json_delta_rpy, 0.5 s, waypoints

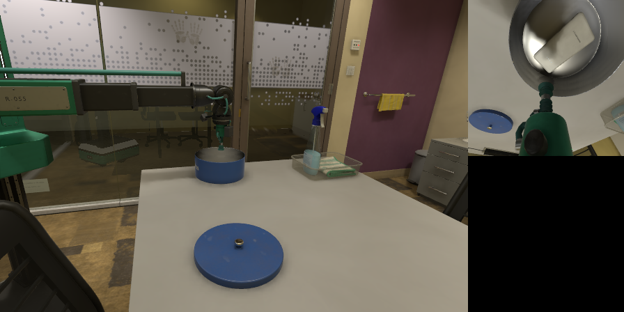R 573 548 120, 0 0 -100, 0 100 0, 40. Camera 1024 -225 391, -43 85 -31, 88 47 4

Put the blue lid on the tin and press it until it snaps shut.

{"arm": {"position": {"x": 103.7, "y": -158.5, "z": 4.4}, "rotation": {"roll": -0.2, "pitch": 0.0, "yaw": 0.0}}}
